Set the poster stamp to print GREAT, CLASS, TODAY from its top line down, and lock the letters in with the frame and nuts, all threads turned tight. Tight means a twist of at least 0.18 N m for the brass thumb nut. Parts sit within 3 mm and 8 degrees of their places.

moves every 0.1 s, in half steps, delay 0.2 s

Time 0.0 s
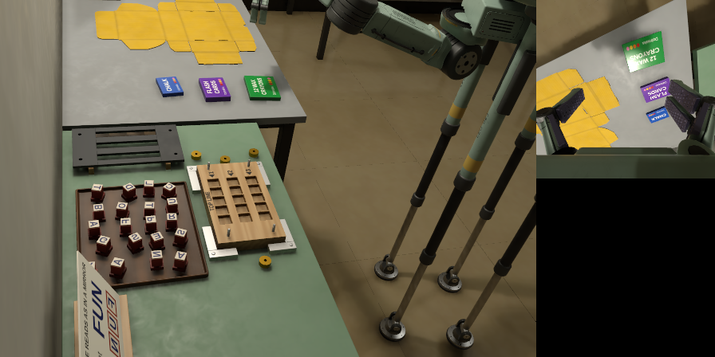C539 R520668639500600500487500401120e569626566

hold
B501502501
B505506505
B509511510
B514517514
B518522518
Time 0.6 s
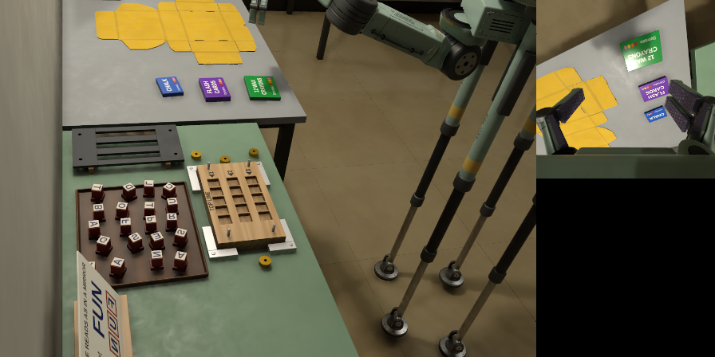C539 R516668632500600500490500401120e567626561

B522527523
B525532527
B528535529
B531538532
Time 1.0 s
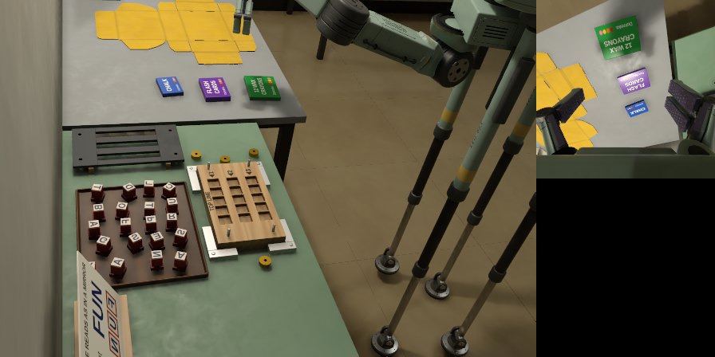C539 R503668611500600500496500400120e559626542

B532540534
B533543535
B533543535
B534544536
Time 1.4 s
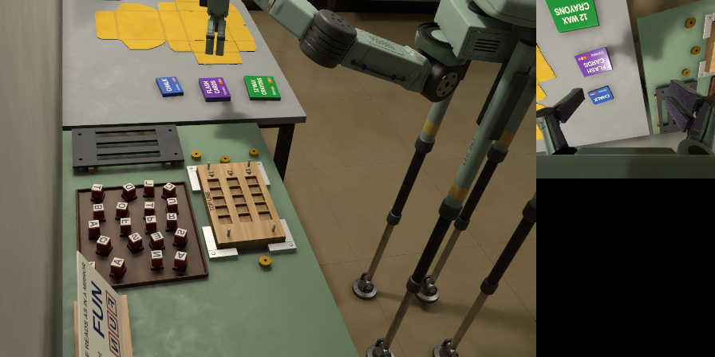C539 R484668569500600500507500400120e548626512

B533542535
B532541534
B530538532
B527535529
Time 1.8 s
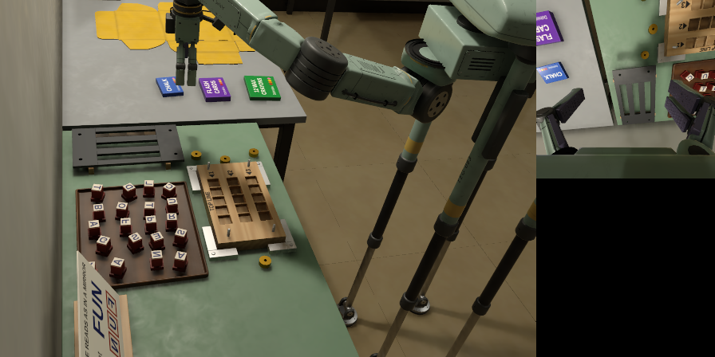C539 R471668529500600500518500402120e540626478

B525531526
B522527523
B519523520
B514518515
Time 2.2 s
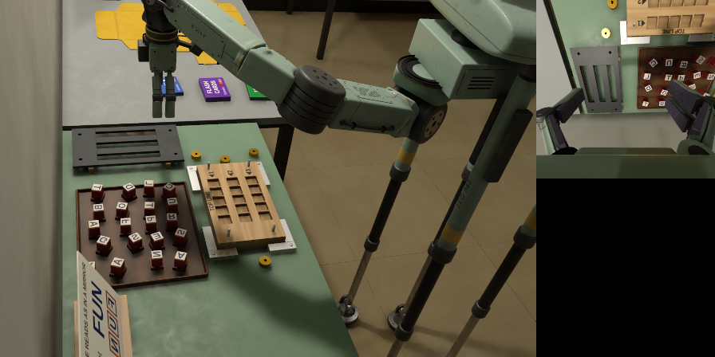C539 R464668499500600500525500403120e537626452

B510512510
B505506505
hold
hold
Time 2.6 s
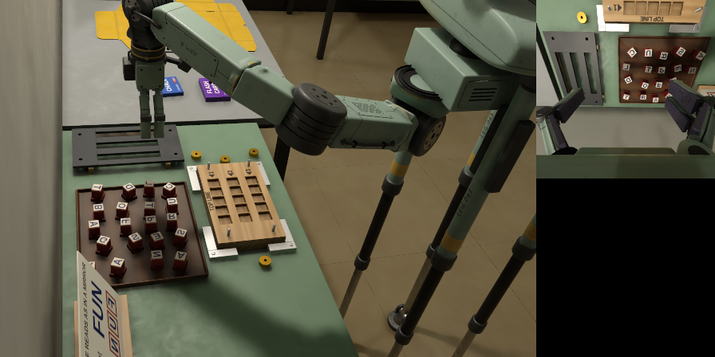C539 R462668489500600501528500404120e536626441

hold
hold
hold
hold
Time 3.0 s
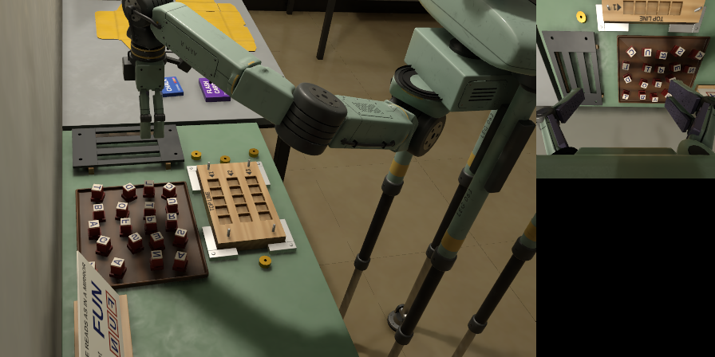C539 R462668489500600500527500404120e536626442

R500500500500500500460
R500504500500502500460
R500514500500504500460
R500526500500504500460
R500538500500506500460
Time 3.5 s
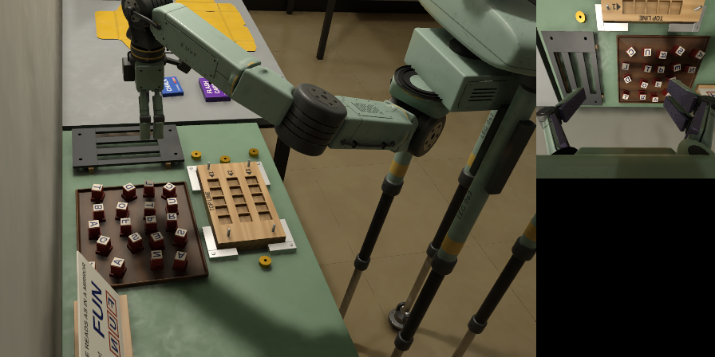C539 R462670489500600500526500403107e536626441

R500548500500508500460
R502550500500508500460
R500550500500506500460
R500550500500506500460
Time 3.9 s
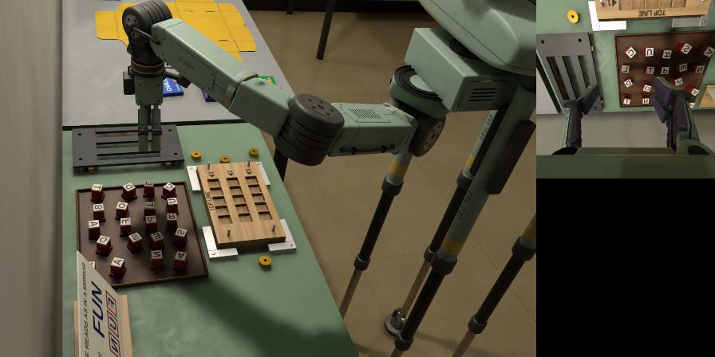C539 R462679489500600500521500402075e536631439

R500550498500506500462
R500550498500508502500
R502550500500508500500
R502548500500506500500
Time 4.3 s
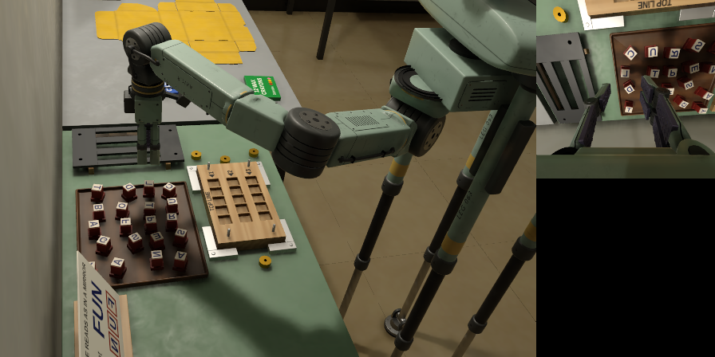C539 R462691489500600500515500401034e536637437

R500548500500506500500
R500540500500506500500
R500532500500504500500
R500522500500502500500
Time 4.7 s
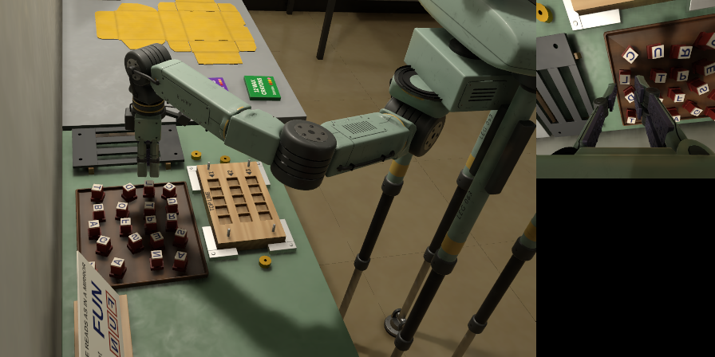C539 R462701489500600500511500401028e535642436

R500512500500502500500
hold
hold
R500500500
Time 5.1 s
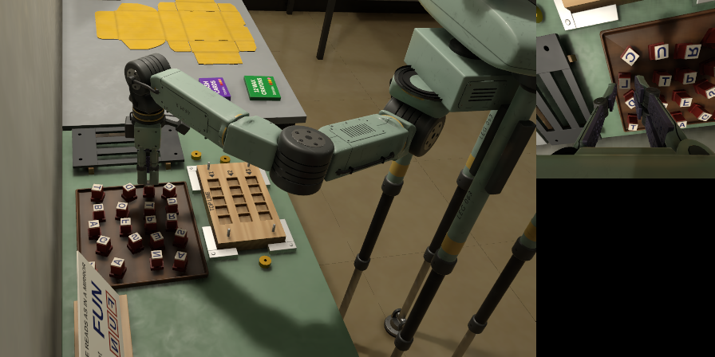C539 R462703489500600500510500400028e535643436

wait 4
R502510500
R502520500500502500500
R500528500
R500530500
R500524500
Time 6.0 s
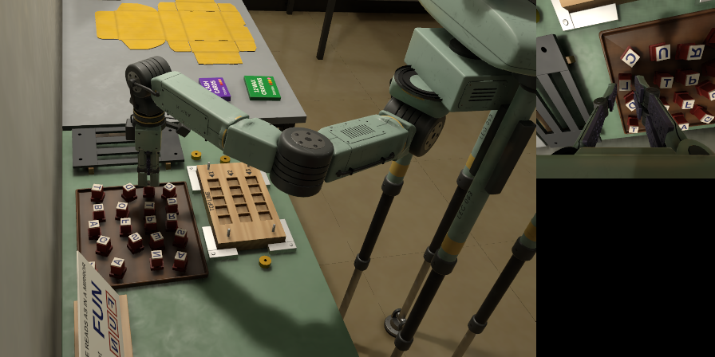C539 R463707489500600500509500400028e535645436

R500516500
hold
hold
R500500500500500500484
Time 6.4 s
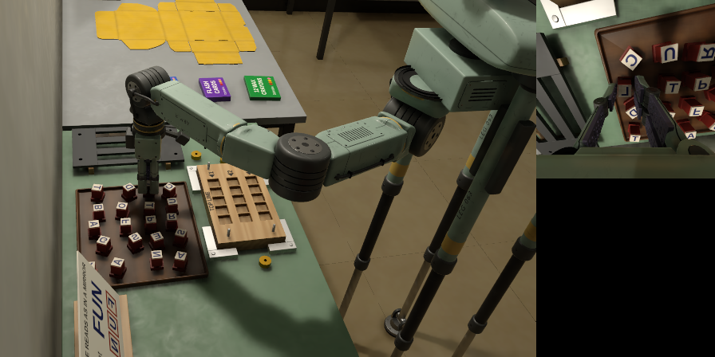C539 R463711489500600500509500400028e535647436

hold
hold
hold
hold
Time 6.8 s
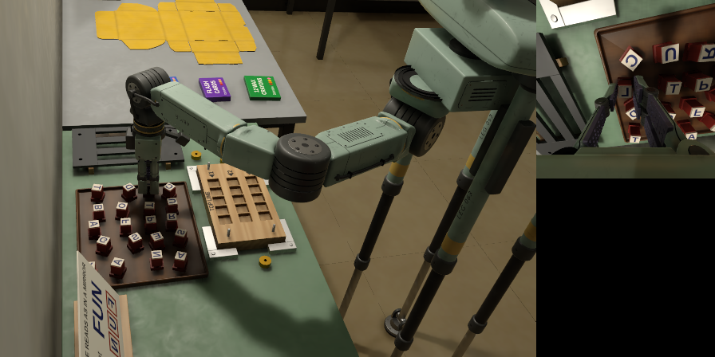C539 R463711489500600500509500400021e535647436

hold
hold
hold
hold
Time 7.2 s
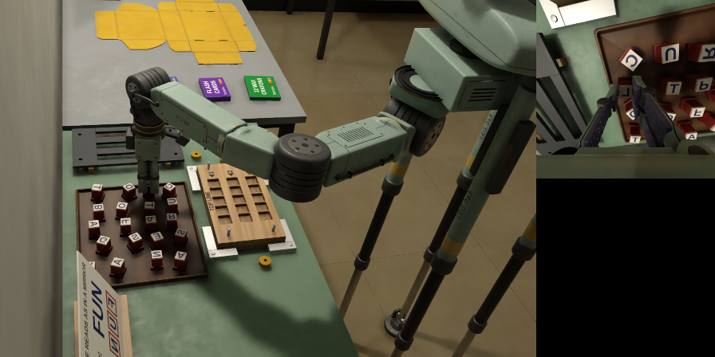C539 R463711489500600500509500400020e535647436

hold
R500488500
R502472500500496500500
R508452500500486500500
R514442501500474500500
R524450502500454500500
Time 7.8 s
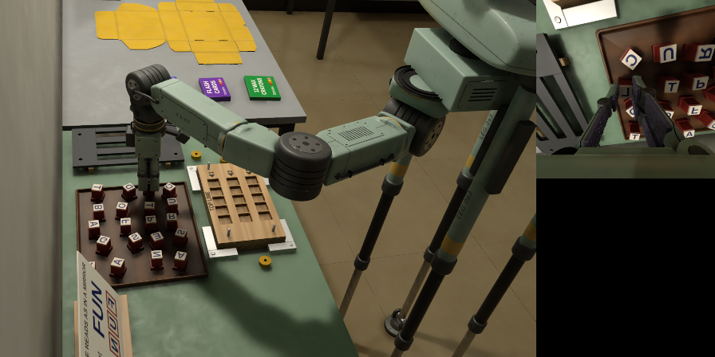C539 R463705490500600500514500401020e535644435

R532468504500438500500
R536486503500428500500
R540496504500422500500
R541500502502420500500
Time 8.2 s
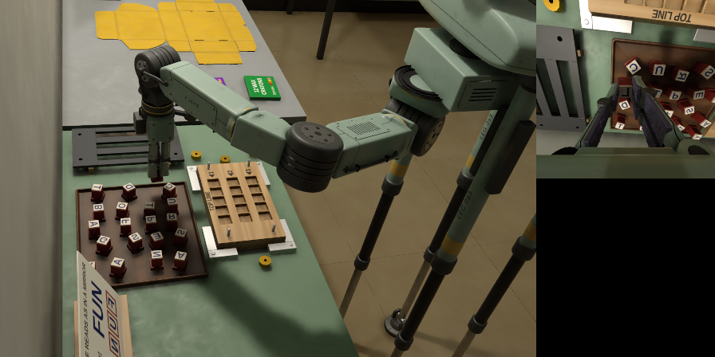C539 R469697490500600500547500412020e539638433

R541500502502420500500
R540500504500420498500
R542502504500420498500
R542500504500420500500
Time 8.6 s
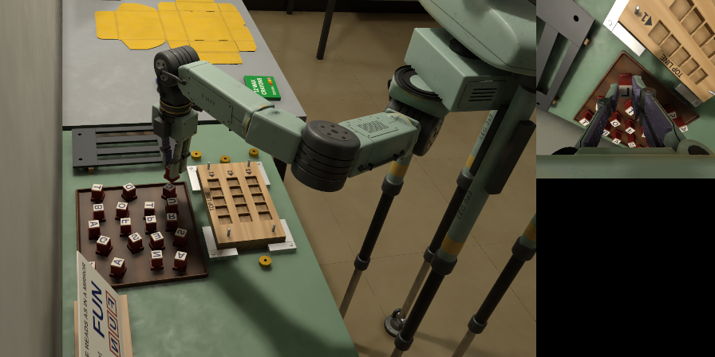C539 R477697491499600500588500453020e545633430

R541500502500420500500
R540500504500418500500
R540500504502420499500e520502484
R540500504502422499500e520504484
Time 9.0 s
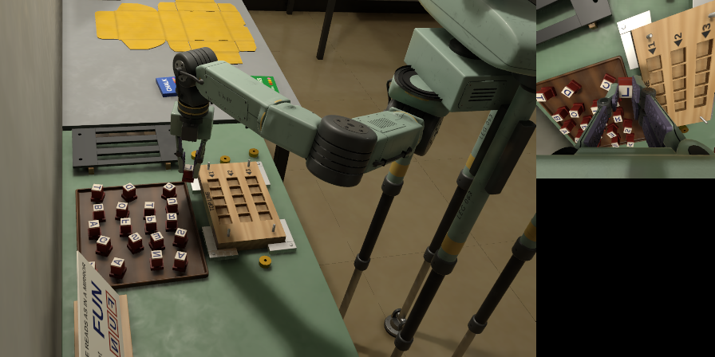C539 R487697491500600499599500513020e551628427

R541500502500420500500e524494487
R540498504500420500500e520506484
R542500504500418500500e520504486
R543502502500418498500e519498488
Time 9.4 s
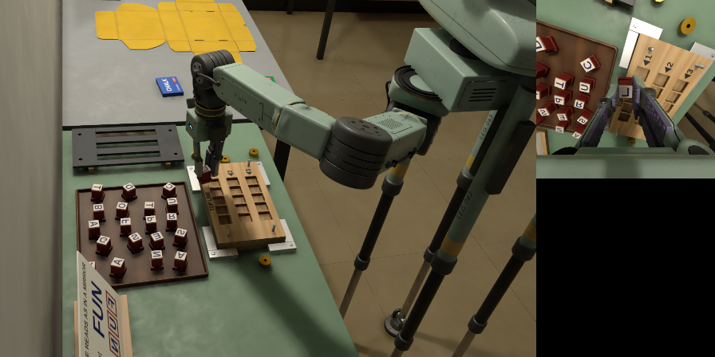C539 R496697492499600500570500571020e555629424

R540500504500420498500e518508486
R538502503500422500500e519502488
R538508503500426500500
R534514502500436500500e516494494
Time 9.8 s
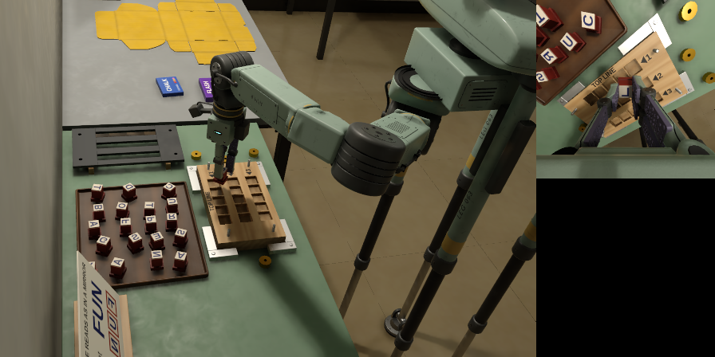C539 R505698493500600500517500599020e560629421

R526522502500448500500e505526487
R516520502500464498500e498530489
R510514500500478498500e501512494
hold
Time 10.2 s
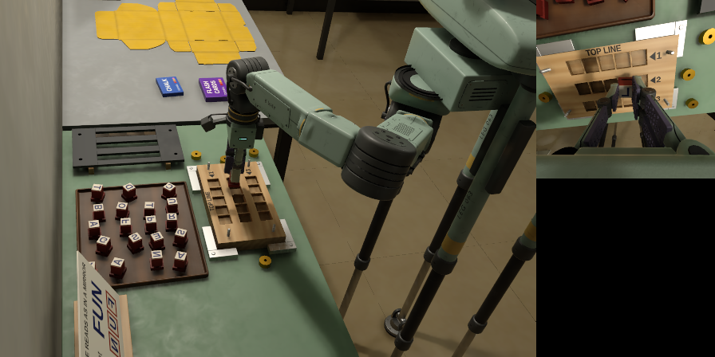C539 R511701494500600500480500598020e562631419

hold
R500500500500500500500
hold
hold
hold
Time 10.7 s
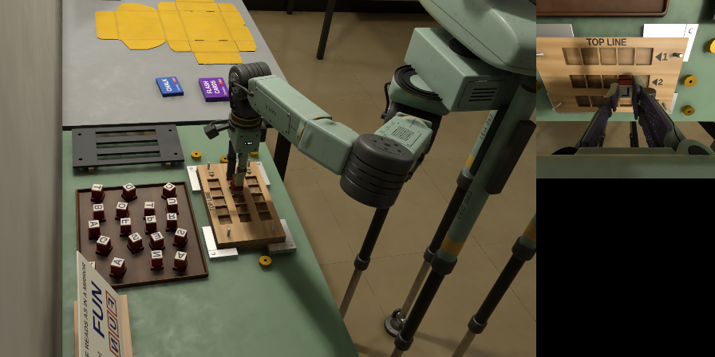C539 R512702494500600500474500596020e562631419

hold
R500502500
R500508500
R500510502
R500510502
R500512500
R500512500
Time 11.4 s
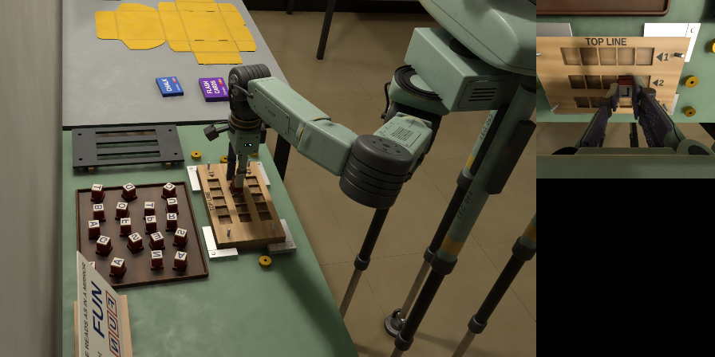C539 R512704494500600500474500596020e561632419

R500510500
R500508500
R500506500
hold
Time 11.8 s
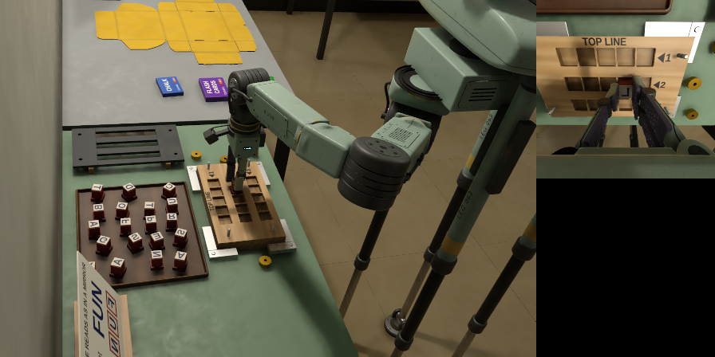C539 R512706494500600500474500596020e561633419

hold
R500500500500500500510
R500500500500500500508
hold
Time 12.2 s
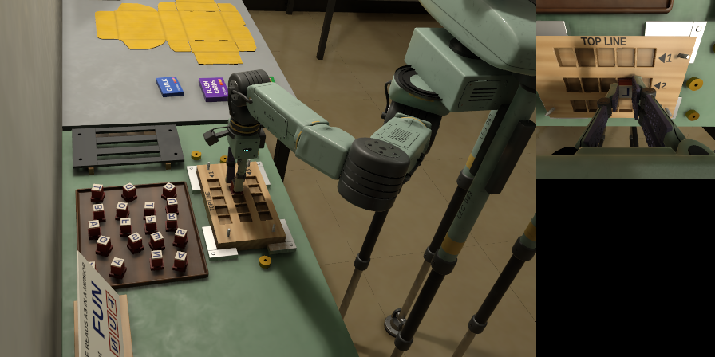C539 R512707494500600500474500596020e561633419

hold
hold
hold
R500488500
R498474500
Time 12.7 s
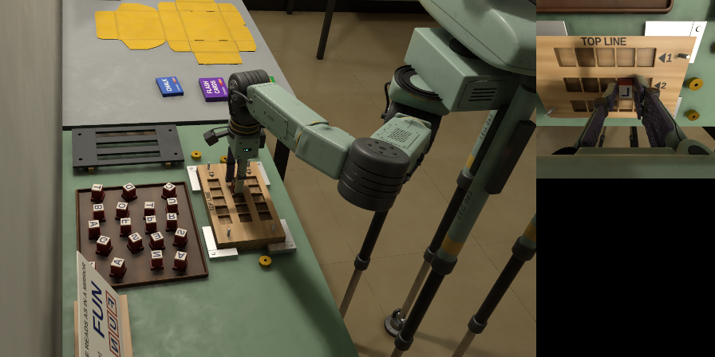C539 R512706494500600500474500596028e561633419

R495466497
R488464489500502500500
R469476474500508500500
R448488461500512500500
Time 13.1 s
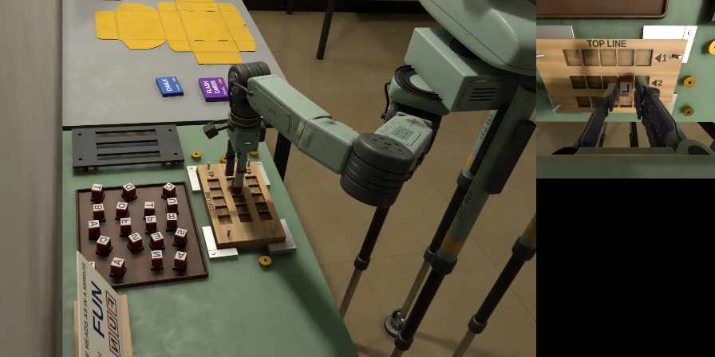C539 R511700493500600500474500597028e562630419

R431498446500514500500
R417500435500518500500
R410500431500520500500
R410500431500520502500
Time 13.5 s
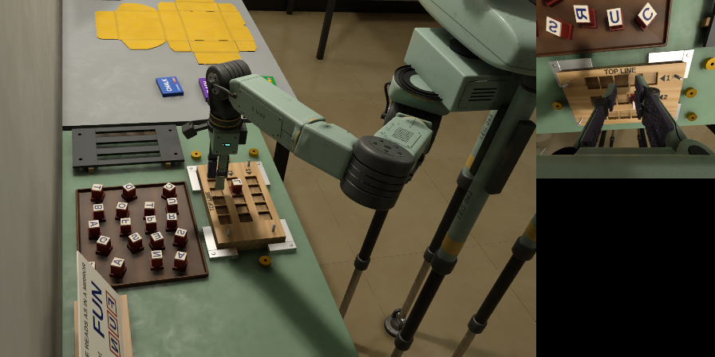C539 R494698480501600501487499599028e561633419

R410502431500520502500
R408500429498520501500
R408500429498520501500
R408502429500520502500
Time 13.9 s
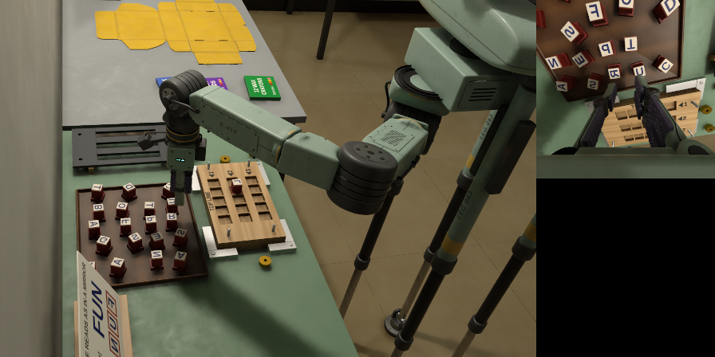C539 R475698464501600501502499600028e555637421

R410506431500518502500
R413510434498518501500
R425518445498516501500
R441526455497514503500
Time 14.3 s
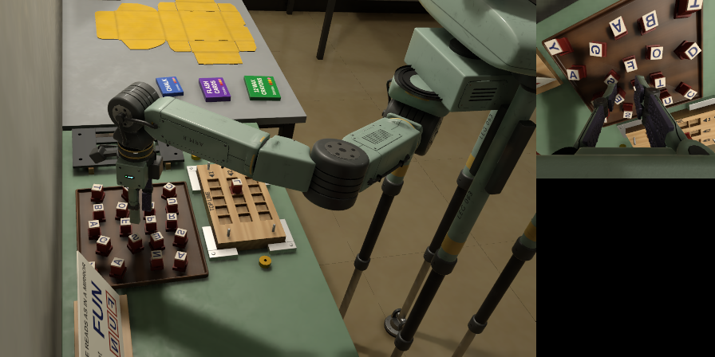C539 R456700449501600501516499599028e545641427

R460522470497510503500
R476514482
R487508493500502502500
hold
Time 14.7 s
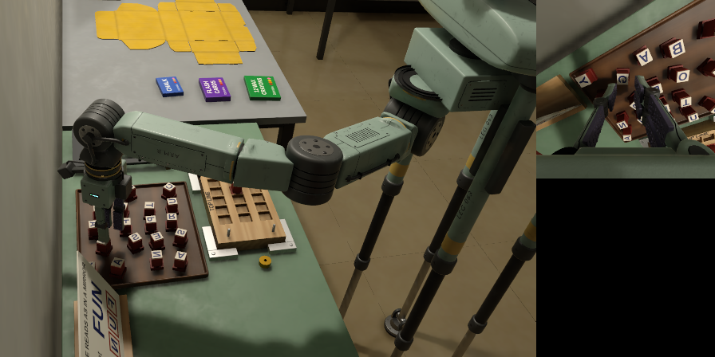C539 R449704444501600500521500598028e538645432

hold
hold
hold
hold
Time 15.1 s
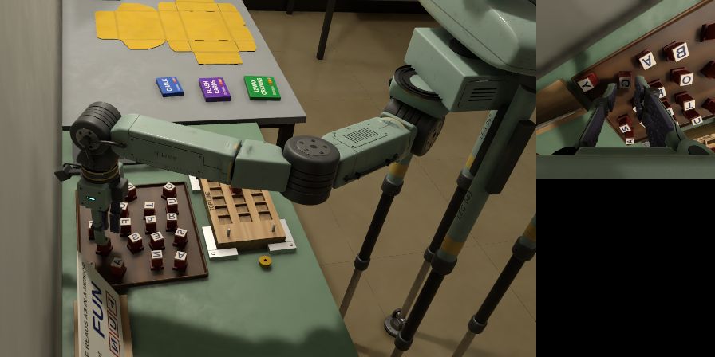C539 R448704443500600500522500598028e538645433

hold
R498506500
R498516500
R498524501
R500526502
R500522500
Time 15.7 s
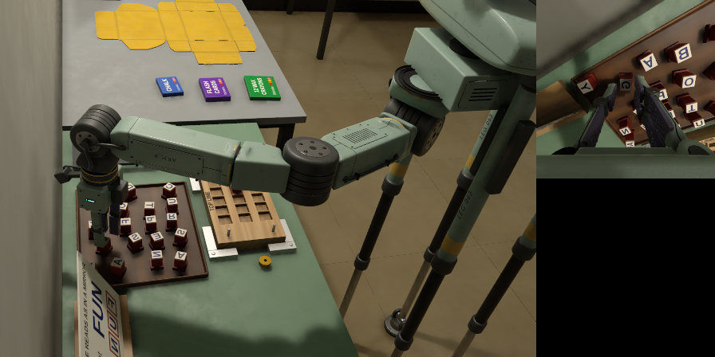C539 R448708443500600500522500598028e538647433

R500514498
R500506500
hold
R500500500
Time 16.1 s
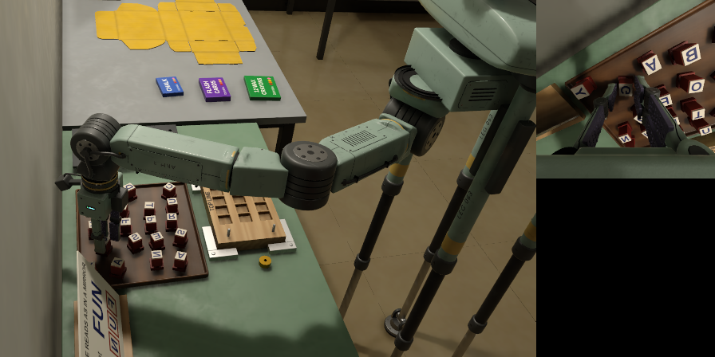C539 R448711443500600500522500598028e538648432

R500500500500500500484
hold
hold
hold
hold
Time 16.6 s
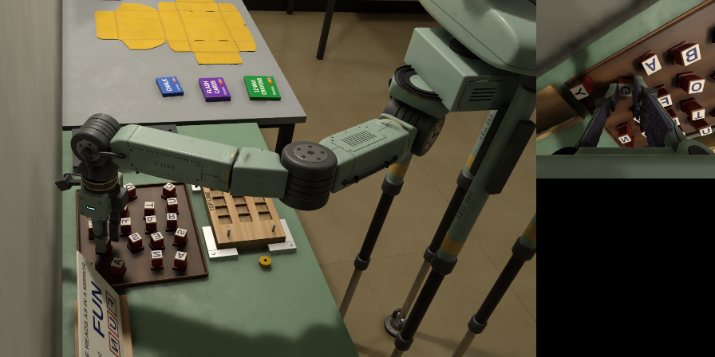C539 R448711443500600500522500598021e538648432

hold
hold
hold
hold
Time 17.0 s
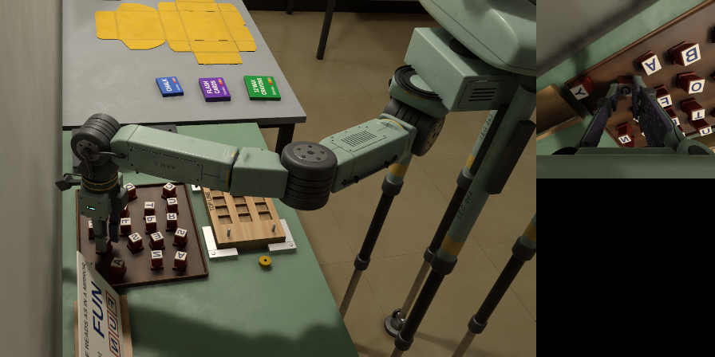C539 R448711443500600500522500598020e538648432

hold
R500486500
R502472500
R508452508500506500500
R520444521500512500500
R538452540500522500500
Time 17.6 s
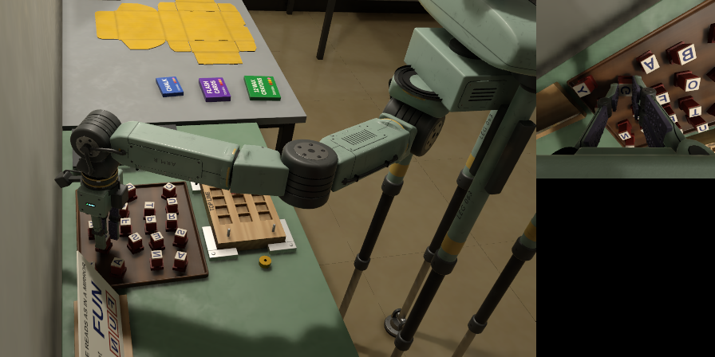C539 R449705444500600500523500597020e538645432

R556468557500534498500
R571484573500542498500
R579496583500546498500e536500472
R582502586500550498500e530504476
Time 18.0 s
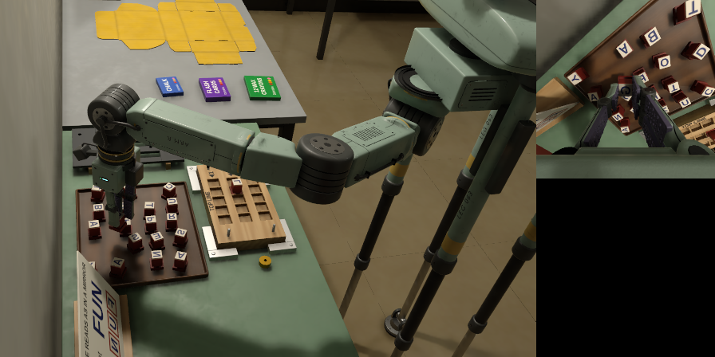C539 R460697456499600500545501589020e545640427

R584502588500552498500
R586500589502552499500
R586500589503550497500
R581504583501548496500
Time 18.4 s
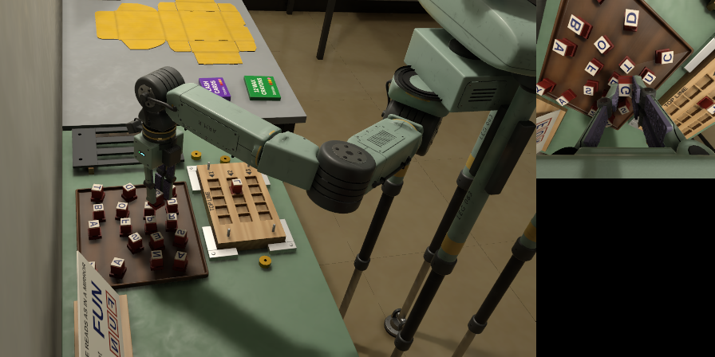C539 R475697472499600499571501570020e552640423

R577510582500548498500
R565516571500540498500
R554522558502532499500
R538520540502522499500
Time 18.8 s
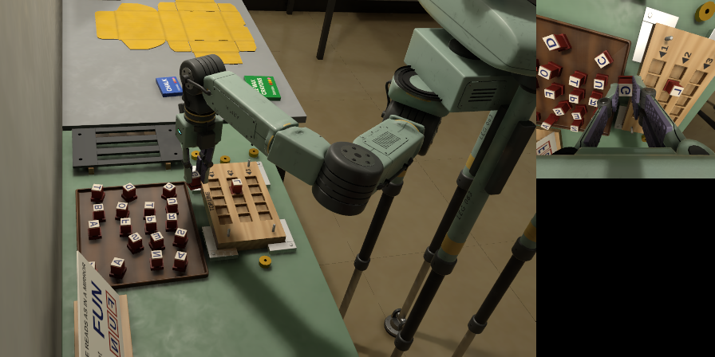C539 R492698490499600499591501541020e552640423

R521514524500514498500
R510506511
hold
R500500500
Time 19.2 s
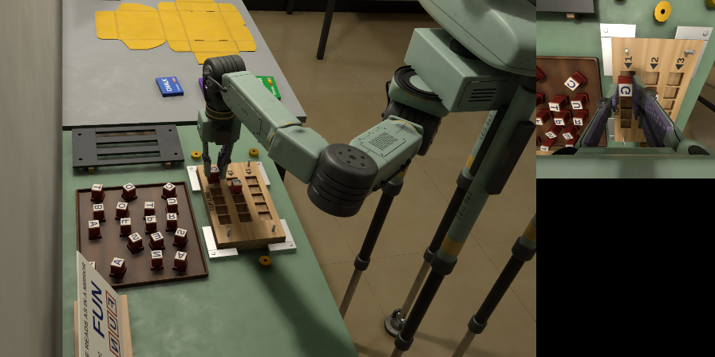C539 R499702498500600500596500527020e550641423

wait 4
R500502500
R500508502
R500512502
R498512501
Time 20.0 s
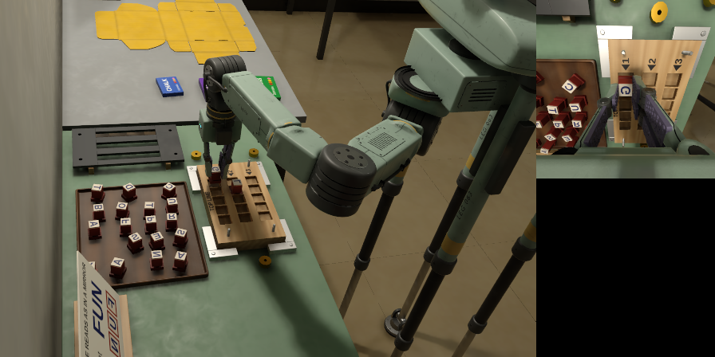C539 R499703498500600500596500527020e550642423

R500510500
R500510500
R500510500
R500510500
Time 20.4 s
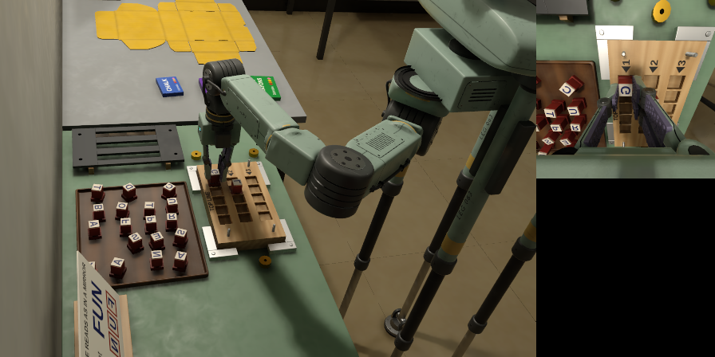C539 R499705498500600500596500527020e550643423

R500508500
hold
hold
R500502500500500500510
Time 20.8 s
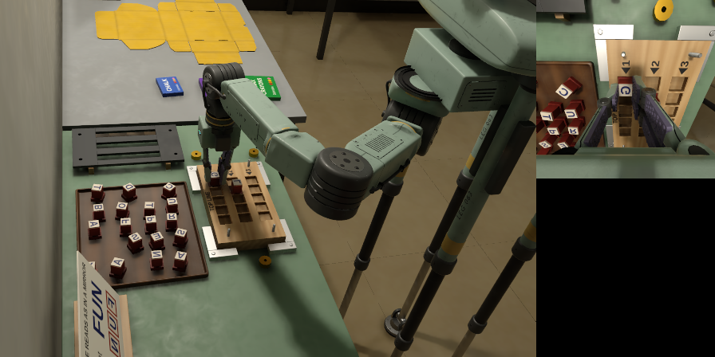C539 R499707498500600500596500527020e550643423

R500502500500500500508
hold
hold
hold
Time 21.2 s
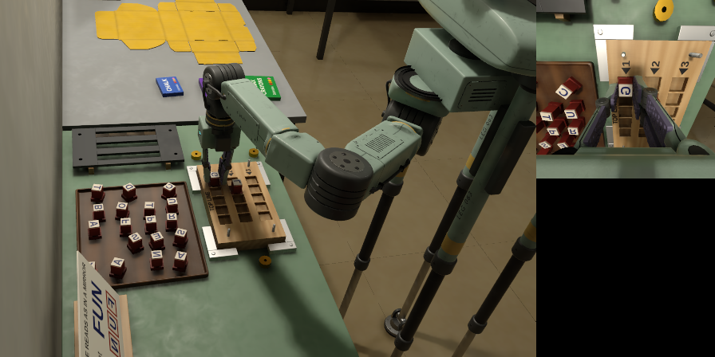C539 R499707498500600500596500527028e550644423

hold
R500486500
R500474500
R497464495500496500500
R494462490500488500500
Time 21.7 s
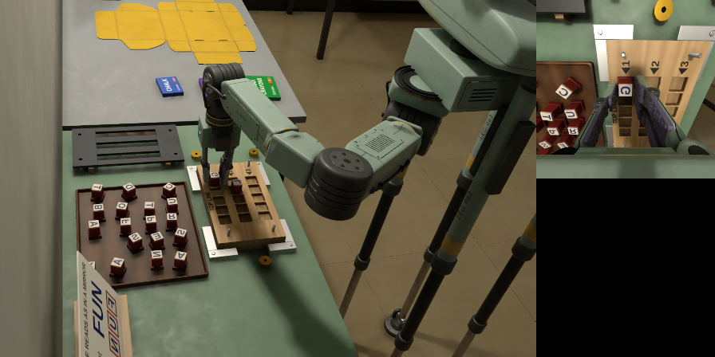C539 R499704498500600500596500527028e550642423

R485474476500470500500
R478488464500452500500
R468498447500432500500
R462500437500420500500
